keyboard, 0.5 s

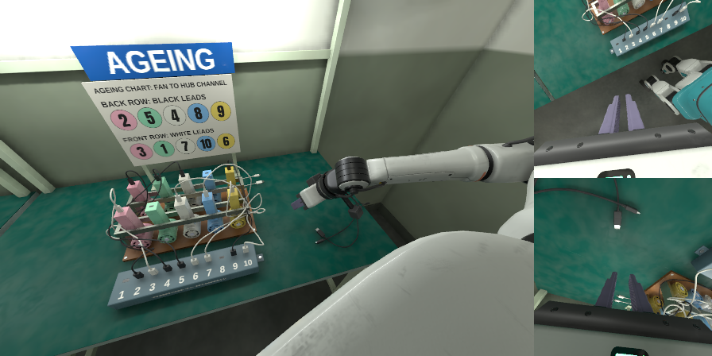R 111 475 393, -27 87 41, -84 0 -55, 28. L -383 225 -14, 0 100 0, 100 0 -4, 14. Base. Head -31 42. Camera 564, 0 67 74, 100 0 0

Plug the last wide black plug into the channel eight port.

B -97 3 -4.2
